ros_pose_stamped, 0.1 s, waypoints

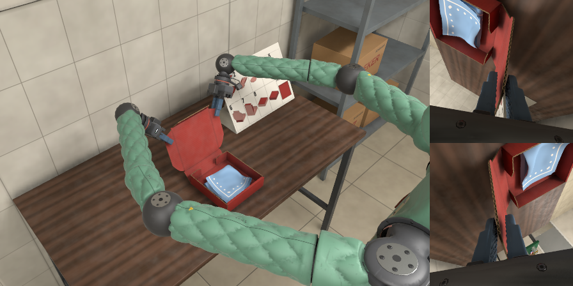R 967 -148 192, -26 59 -77, -94 4 35, 13. L 979 102 191, -31 -56 -77, 94 -4 -35, 13. Base. Camera 62 788 1214, 51 -53 -68, -72 -69 0
right_pose: {position: {x: 0.9667, y: -0.1477, z: 0.1920}, orientation: {x: -0.610, y: 0.715, z: 0.326, w: 0.097}}
right_gripper: {position: 0.0129}
left_pose: {position: {x: 0.9787, y: 0.1020, z: 0.1905}, orientation: {x: 0.641, y: 0.687, z: -0.330, w: 0.084}}
left_gripper: {position: 0.0132}
base: {forward: 0.0000, left: 0.0000, turn_left: 0.000}

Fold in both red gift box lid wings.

right_pose: {position: {x: 0.9668, y: -0.1475, z: 0.1919}, orientation: {x: -0.610, y: 0.715, z: 0.326, w: 0.097}}
right_gripper: {position: 0.0000}
left_pose: {position: {x: 0.9789, y: 0.1021, z: 0.1904}, orientation: {x: 0.641, y: 0.688, z: -0.330, w: 0.084}}
left_gripper: {position: 0.0002}
base: {forward: 0.0001, left: 0.0000, turn_left: 0.000}
